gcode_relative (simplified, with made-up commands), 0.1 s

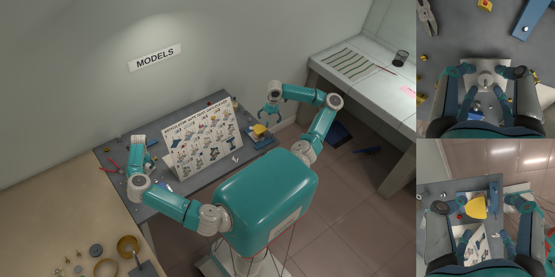R 358 -379 165, -1 -1 -100, -56 83 0, 84, tips 0 -49 123, 49 0 123, 0 49 123, -49 0 123. L 582 281 27, 0 0 -100, 90 -44 0, 46, tips 0 30 123, 30 0 123, 0 -30 123, -30 0 124. Base. Camera -408 658 1474, 50 -40 -77, -61 -79 2

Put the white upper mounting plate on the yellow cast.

T1 G91 G1 X0.0 Y0.0 Z0.0 A0.0 B0.0 C0.0 S84.3
T2 G91 G1 X0.2 Y-0.1 Z-1.3 A0.0 B0.0 C0.0 S45.8
